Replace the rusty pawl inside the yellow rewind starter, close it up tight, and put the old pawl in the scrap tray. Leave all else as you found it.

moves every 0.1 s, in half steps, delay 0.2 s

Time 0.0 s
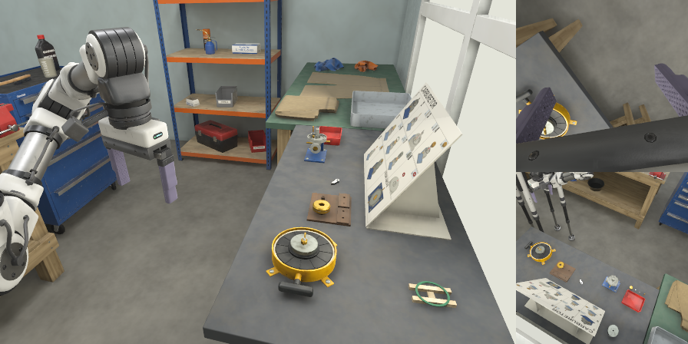C529 R446579375500600501415499552110e385556432

hold
B501501499
B505503498
B511506495
B516510492
B522513490
B527517488
B532519485
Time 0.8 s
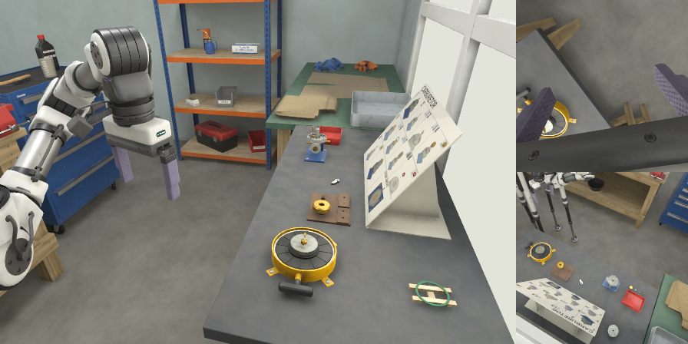C529 R447579378500600501415499553110e387556435

B536522482
B541524481
B545527479
B549529477
B553532475
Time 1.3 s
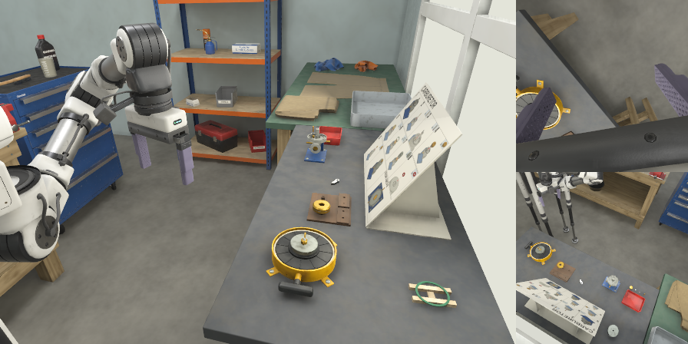C529 R451579392500600501418499558110e394556453

B557533474
B559535472
B561536471
B563537470
B566538470
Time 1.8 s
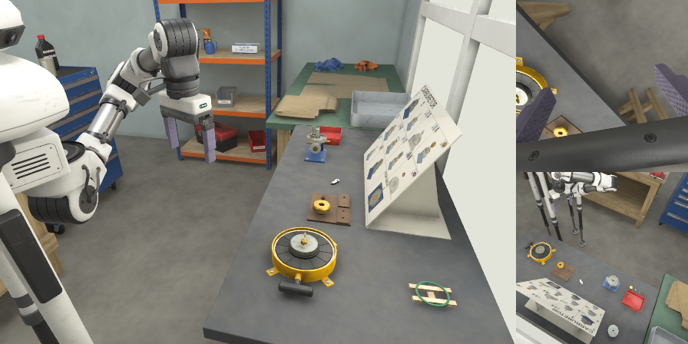C529 R461579415500600501424499565110e409556480

B567539469
B567539469
B567539469
B567539469
B566539469
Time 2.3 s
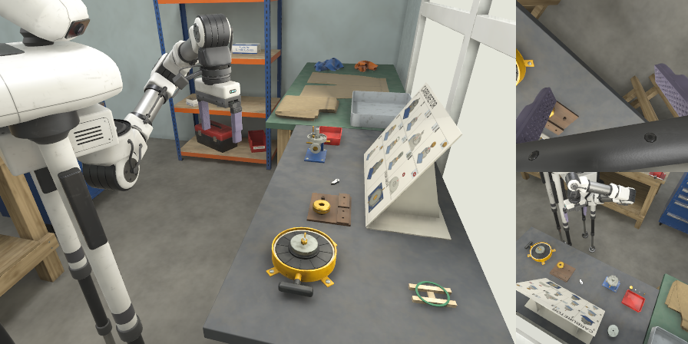C529 R474579441500600501432499573110e431556512

B565538469
B563537470
B561535471
B558534473
B556533474
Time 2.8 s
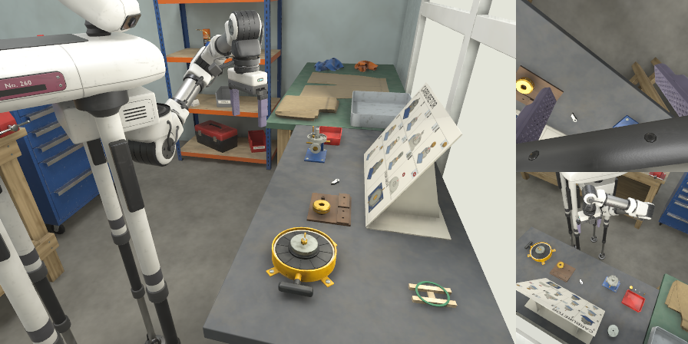C529 R491579466500600501440499580110e455556541

B552531476
B549529477
B544526479
B540524481
B535521484
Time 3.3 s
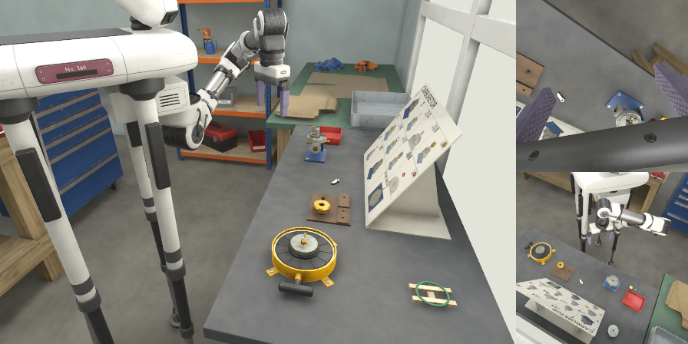C529 R507579485500600501448499585110e478556562

B531519486
B526516488
B521513490
B515509493
B509506495
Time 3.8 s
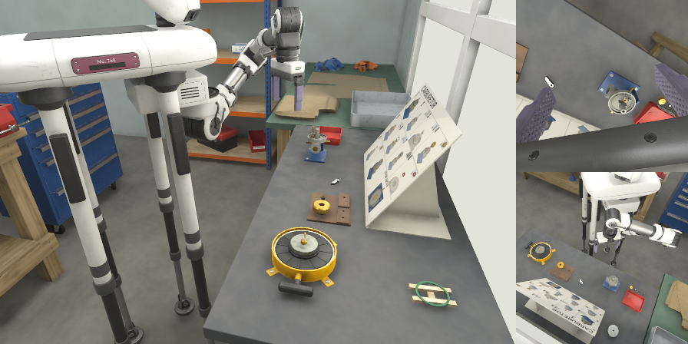C529 R518579496500600501453499588110e494556575

hold
hold
hold
hold
hold
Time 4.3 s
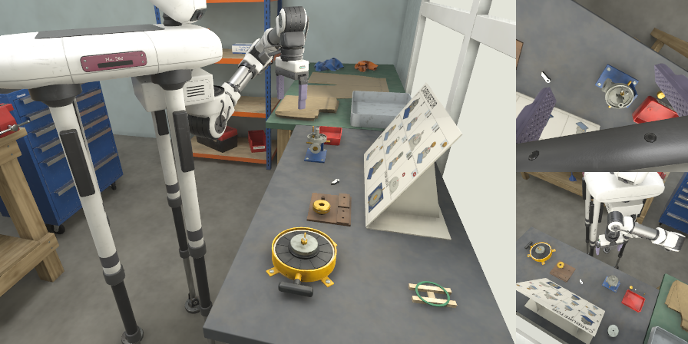C529 R521579499500600501454499589110e498556578

R499500482500496500460
R497500462500490500460
R498500438500486500460
R497500422500484500500e538468443
R495500402500484500460e571486423
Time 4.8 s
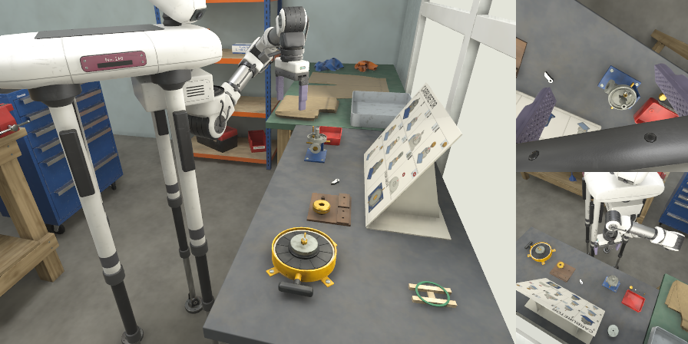C529 R521579495500600501451499587110e499553576

R495500390498482500460e592504404
R494500384498480500472e585502394
R494500382498480500500e573500387
R494500382500478500500e560500382
R494500382500478500500e550504380
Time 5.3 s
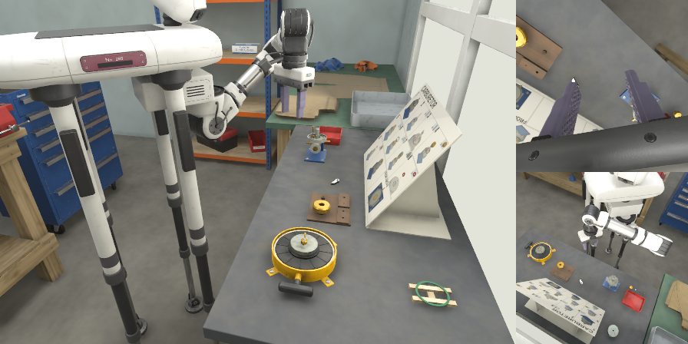C529 R520579470500600501438499579044e516549555

R496500382498478500500e544510377
R496500382498478500500e530504380
R496502382498476500500e522510378
R496504382498476500500e510506383
R496510382498476500500e496500388
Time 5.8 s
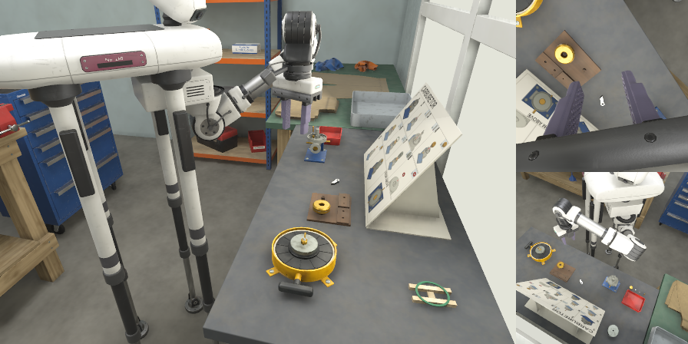C529 R519579439500600501424499565044e529550524

R496516382498478498500e494510388
R496528386498478498500e496530388
R499542390498478500500
R499560402500480500500
R498574414500482500500
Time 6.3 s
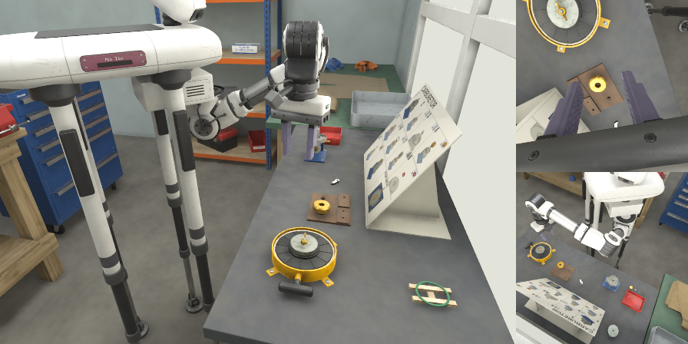C529 R518583409500600500412500548044e529553494

R500582436498482500500
R503582460498482498500
R503572482498486498500
R499556492498490500500
R502530498498494500500
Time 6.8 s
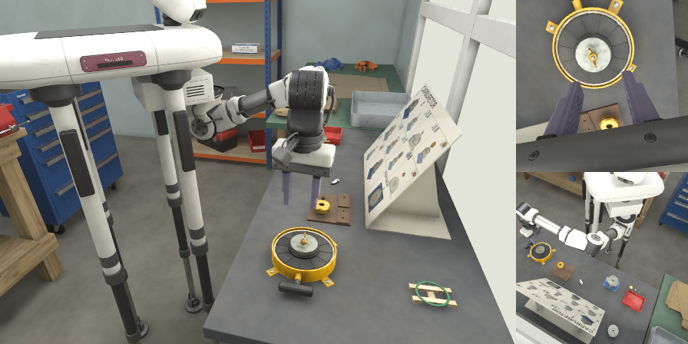C529 R517601389500600501405500532044e528561477

hold
hold
R500500500
R502504500500500500486
R510514499
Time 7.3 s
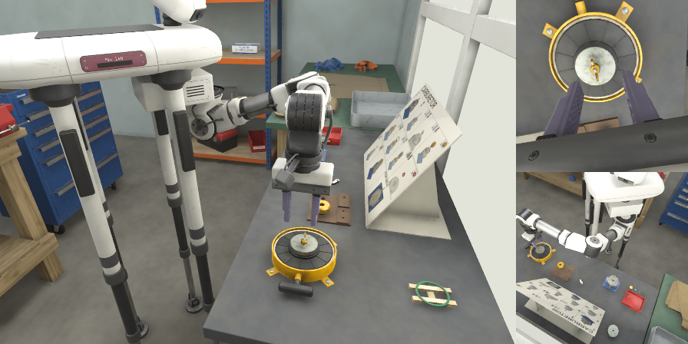C529 R517608388500600500404500527044e529564477

R516528499
R514546497
R508556497
R504550500
R502536500500498500500
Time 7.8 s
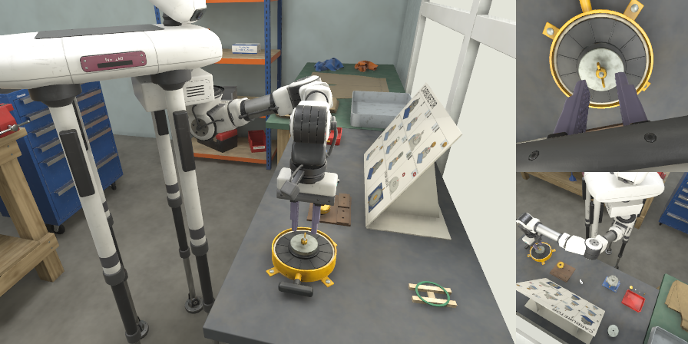C529 R520615388500600500404500527030e530567477

R500518500
R498508500
hold
R500500500500500500470
hold
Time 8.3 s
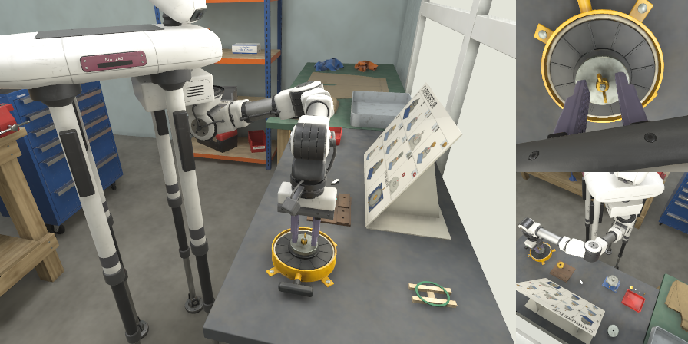C529 R520622388500600500404500527030e532570478

hold
hold
hold
hold
hold
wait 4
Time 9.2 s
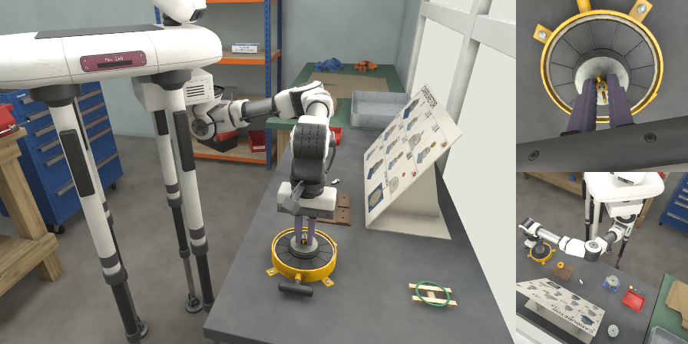C529 R520622388500600500404500527013e532570477

hold
R502500500500472500500
R502500500500442502500
R502500500502418502500
R502500500502406500500
R502500500502400500500
R502500500500400500500e496486502
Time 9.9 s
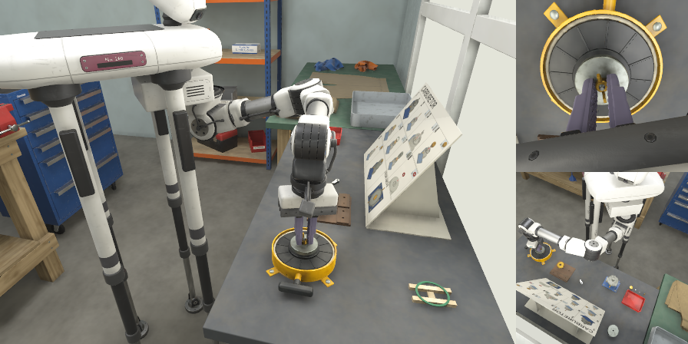C529 R520622388499600500401499485013e531569478

R502500500500410500500e504510500
R502500500500426500527
R502500500500456500500
R502500500500482500500
hold
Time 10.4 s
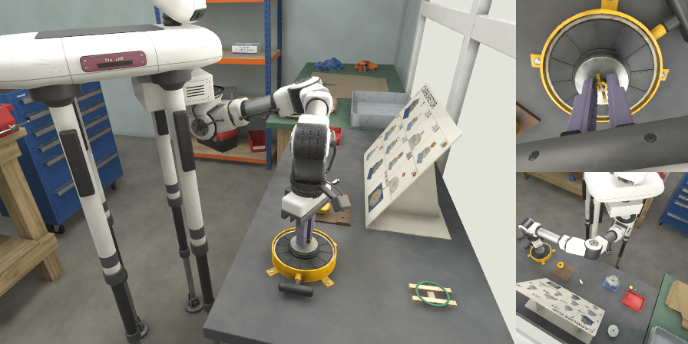C529 R520622388500600500439500421013e531568478

hold
hold
R500498502
R505492508
R509486513
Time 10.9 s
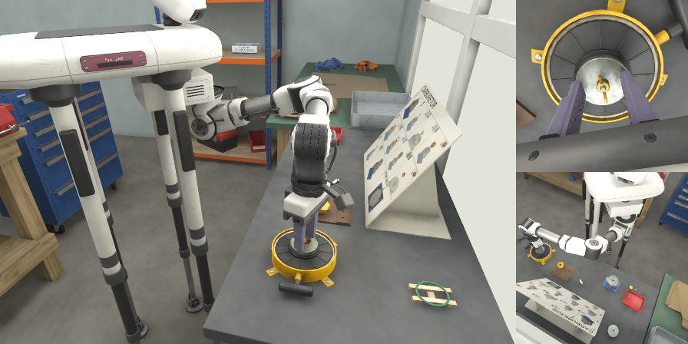C529 R520622388500600500442500419040e531567478

R509488511
hold
hold
hold
R518500495
R536500492
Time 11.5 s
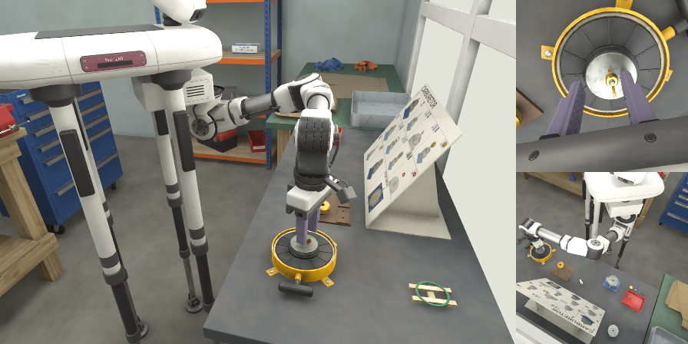C529 R521620390500600500442500419040e531566480

R538502503
R526502522
R507500538
R487500543
R466500534
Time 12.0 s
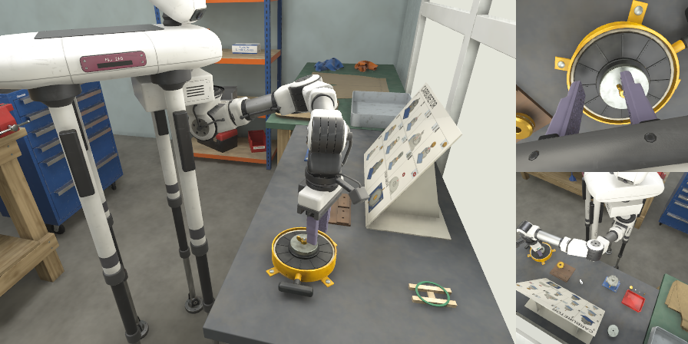C529 R527620391499600500442499419041e532567481

R457498519
R460498495
R472498476
R492500464
R511500459
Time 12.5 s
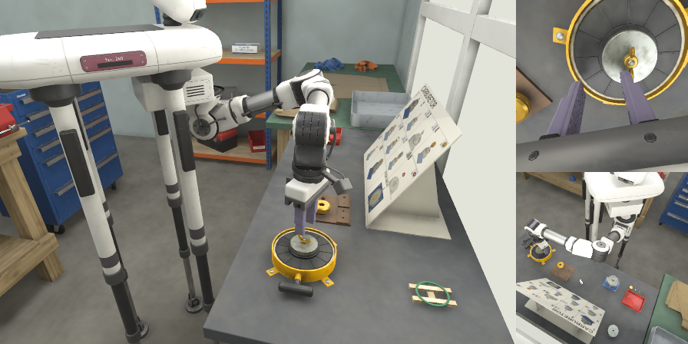C529 R521620397500600500442500419039e533565486

R534500466
R547502481
R542502503
R528500522
R509498538
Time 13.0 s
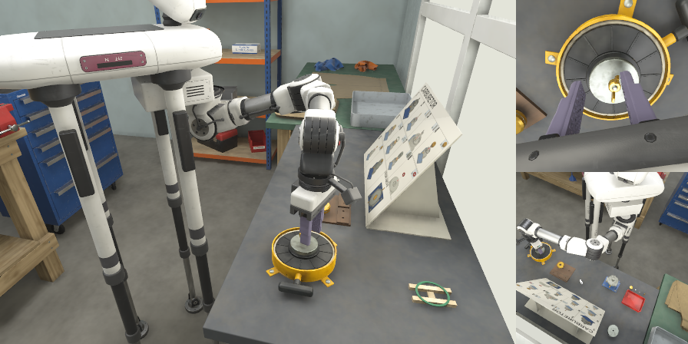C529 R525620389499600500442500419040e531566479

R487500543
R466500534
R455500519
R458498495
R472498476
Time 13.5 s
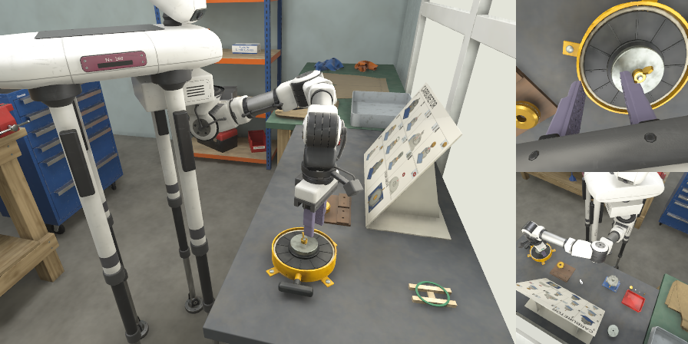C529 R525620397500600500442500418040e533565487

R493500462
R511500459
R532500466
R547500481
R544500503
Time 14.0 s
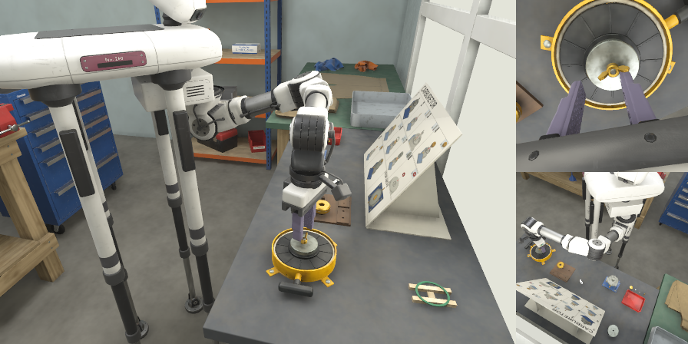C529 R520619391500600500442500419040e531565481

R530500524
R507500538
R487500543
R466500532
R457498519
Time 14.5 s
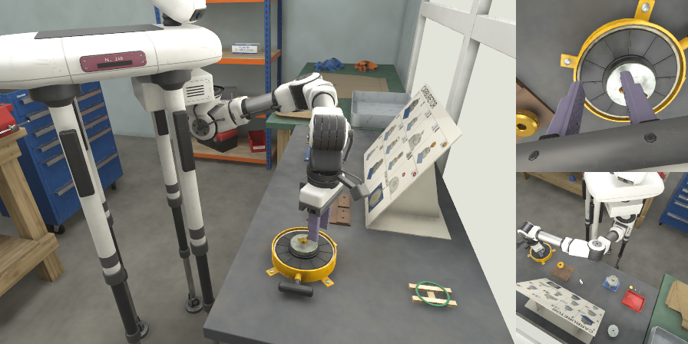C529 R528619393500600500442499419040e532566483

R460498495
R472500478
R491500462
R511500457
R532500466
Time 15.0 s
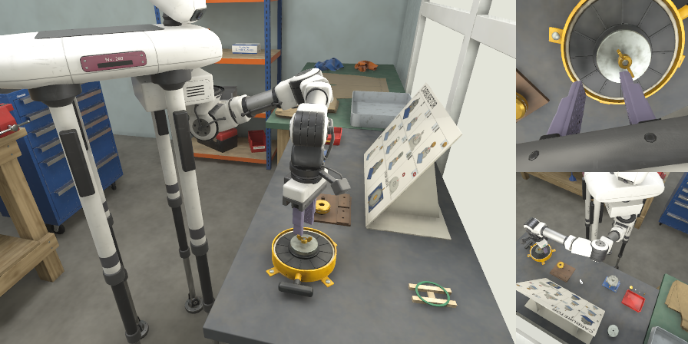C529 R520619395500600500442500418039e532564485

R547502481
R544502503
R530500522
R507498538
R487498543
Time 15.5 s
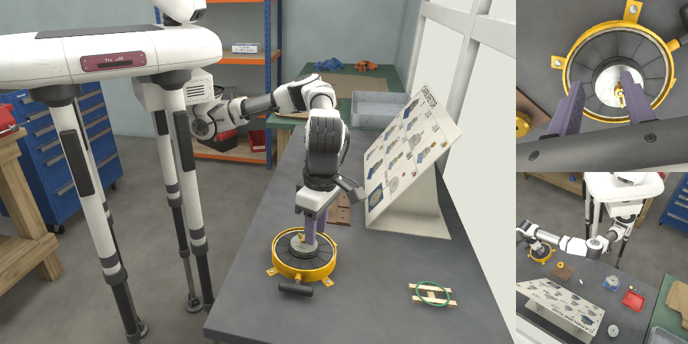C529 R526619389499600500442500419041e531566480

R466500532e508496528
R455500519
R458500495
R472498478
R494500464
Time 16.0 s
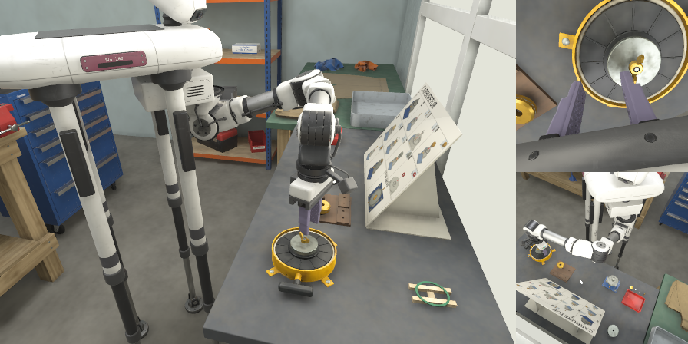C529 R522619397500600500442500419040e533565487

R509500461
R514500473
R511500487
hold
hold
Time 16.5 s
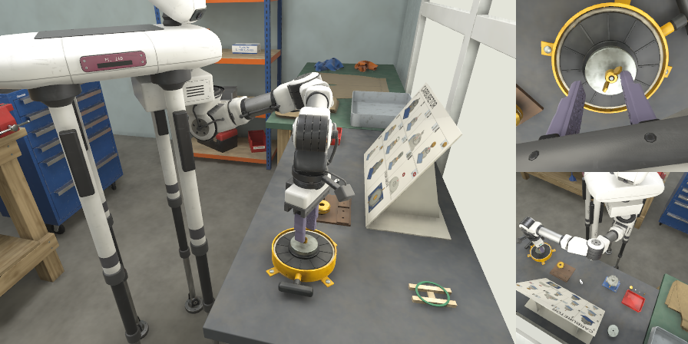C529 R521619390500600500442500419040e531566480

R495506492
R489510487500500500492
R491510489
R496508494
hold
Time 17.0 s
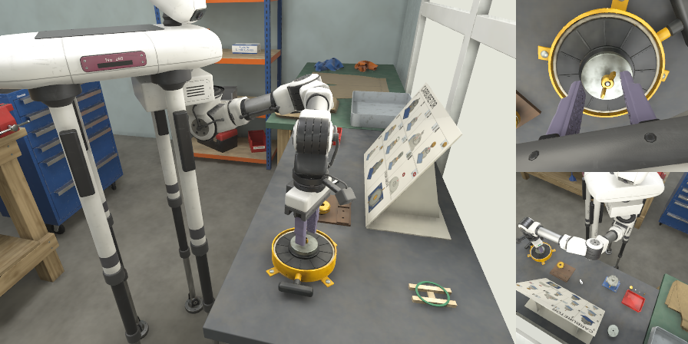C529 R520620389500600500442500419040e530566478

hold
hold
R500500500500500500468
hold
hold
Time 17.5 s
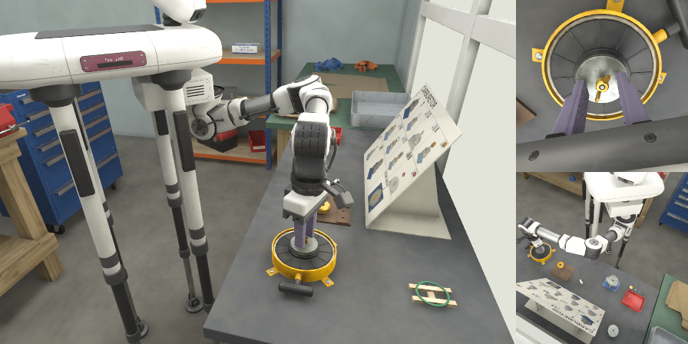C529 R520621388500600500442500419032e530567478

hold
R500498500
R500496500
R500494500
hold
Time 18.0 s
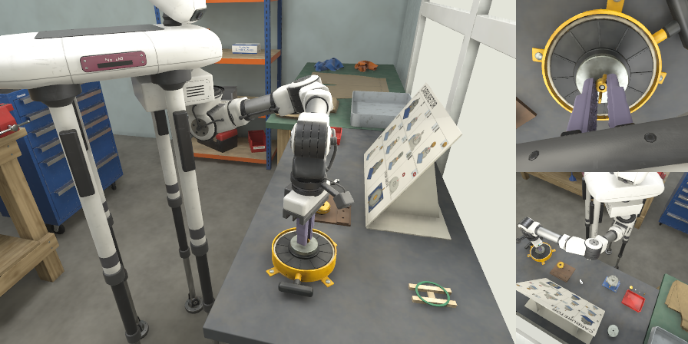C529 R520621388500600500442500419012e530567478

hold
hold
R500484500
R498466498
R481458485
R458464471
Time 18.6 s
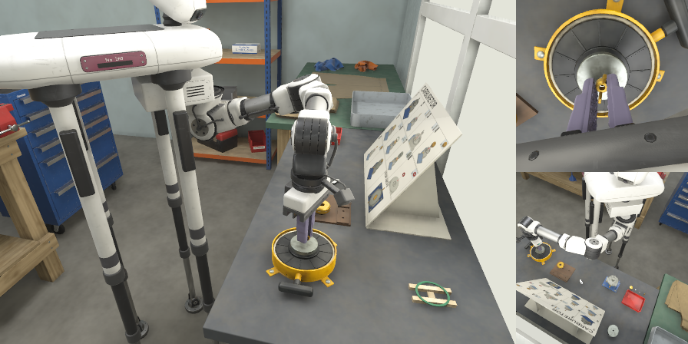C529 R520618388500600500442500419012e530566478

R435480452
R420498443
R414518438
R414532440
R426552447
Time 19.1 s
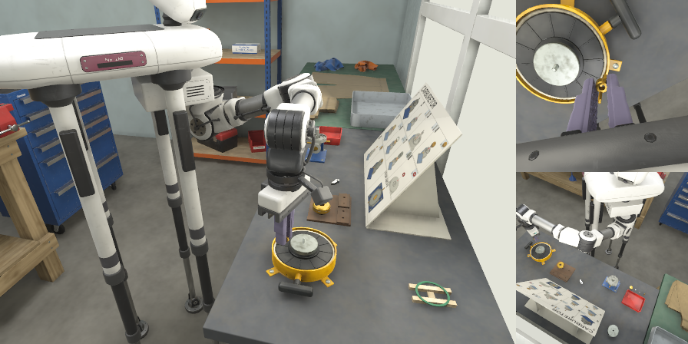C529 R506613377500600500442500419012e523563468

R443566460
R466570474
R483564487
R496548496
R498532500500500500518
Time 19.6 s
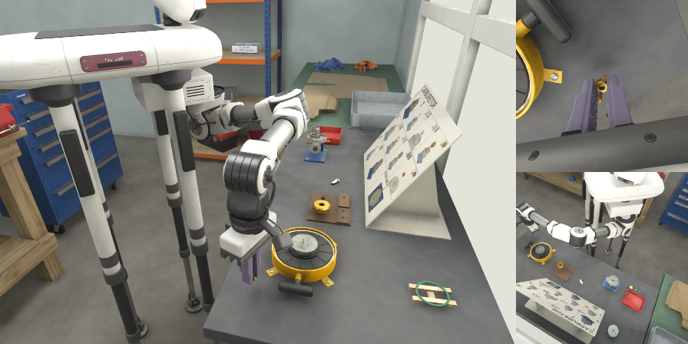C529 R491627367500600500442500419012e516569454

R500514500
hold
R500500500
hold
hold
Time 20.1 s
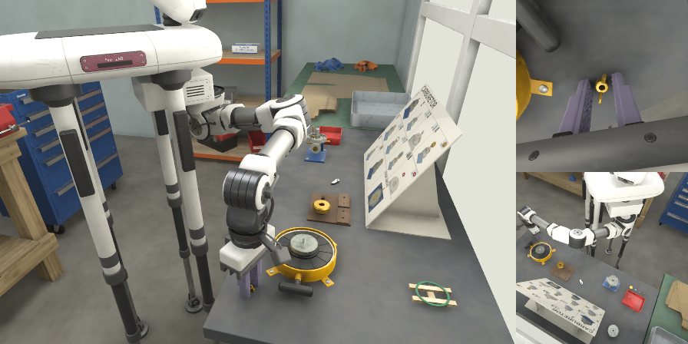C529 R491633366500600500442500419030e517573453

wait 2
R500482500500500500540
R502462500500500500540
R506440504500500500540
R517430513500500500540
R540428529
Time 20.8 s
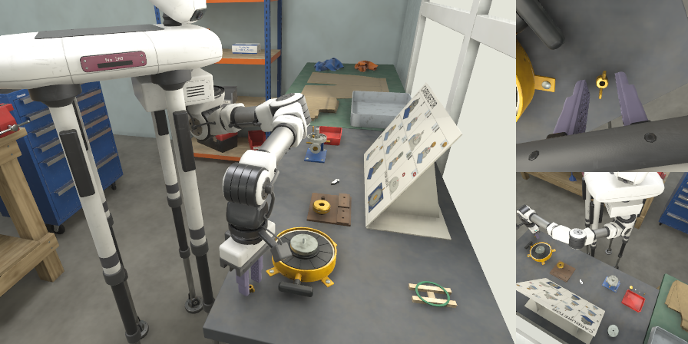C529 R491629366500600500442500419035e516571453

R563434546
R580454559
R589474564
R591496564
R584516558
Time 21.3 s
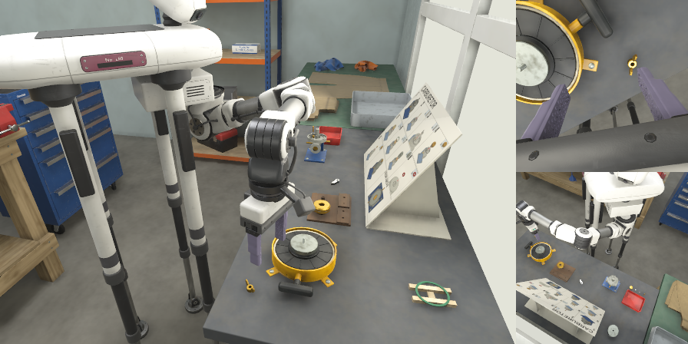C529 R502613375500600500442500419075e521563464

R557540542
R530554522
R511552507
R504540502
R500520500
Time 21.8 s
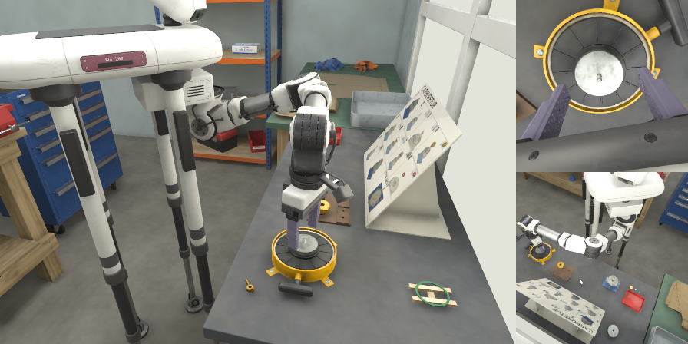C529 R519619388500600500442500419075e530565478

hold
hold
R500500500500500500492
hold
hold
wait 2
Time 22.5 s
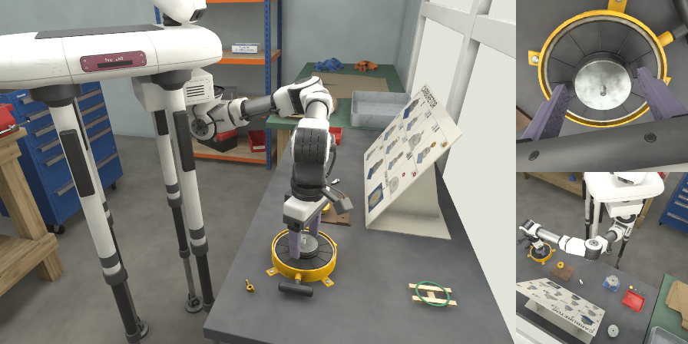C529 R520624388500600500442500419075e531568478

R500500500500500500492
hold
R500500500500500500492
hold
R500500500500500500492
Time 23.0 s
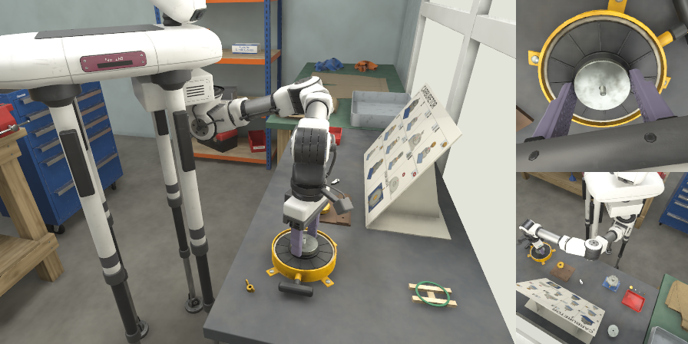C529 R520624388500600500442500419059e531568478

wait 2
R500488500
R500472500
R498452504
R495444514
R487452541e510490533
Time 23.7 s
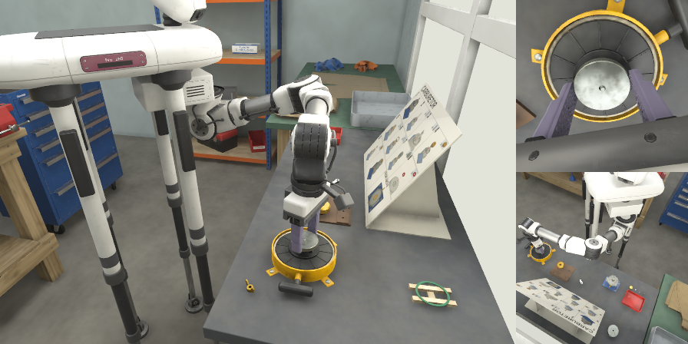C529 R520621388500600500442500419058e530567478

R477470572e526508558
R470490592e529508578
R467506600
R465522599
R468538594
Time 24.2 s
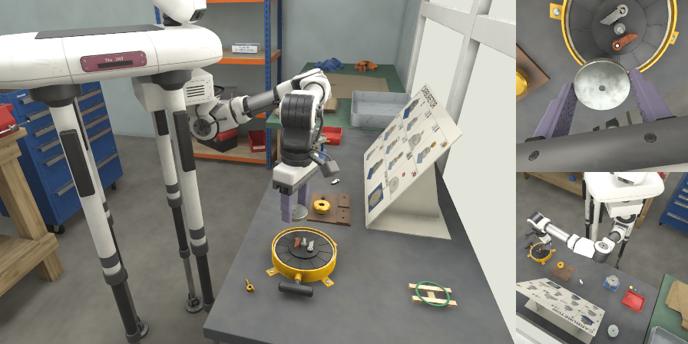C529 R515612403500600499442500419058e534565489

R473554578
R480566559
R486568535
R493560517
R498544506
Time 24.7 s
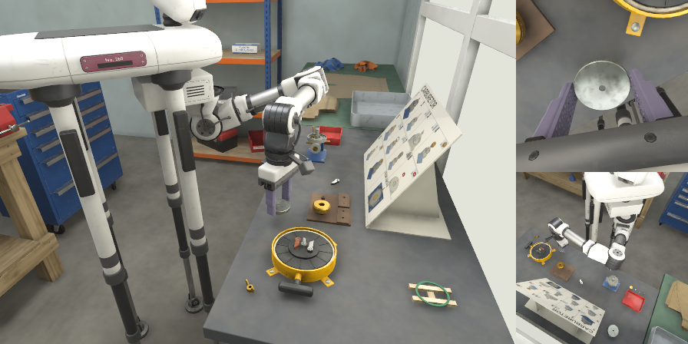C529 R508625423500600500442500419058e537567508

R500530502500500500516
R500514500
hold
hold
hold
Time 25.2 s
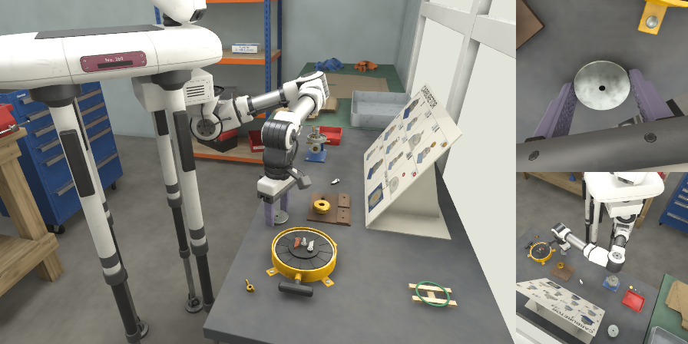C529 R507633424500600500442500419058e539571509

hold
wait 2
R500484500500500500492
R500462498500498500500e498490500
R503440490500494500500
R506430476500492500500
